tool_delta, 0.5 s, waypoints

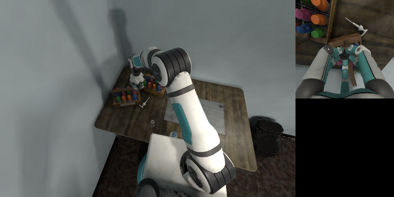R -76 761 571, 0 100 0, -86 0 -51, 20, tips 0 -18 147, 16 -6 146, 10 14 146, -10 16 147, -18 -5 146. Base. Camera 923, 0 86 52, 100 0 0

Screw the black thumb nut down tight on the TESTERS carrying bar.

R499499501500501622486t500513493i484507491m489485490r509483490l518505490 B500500500
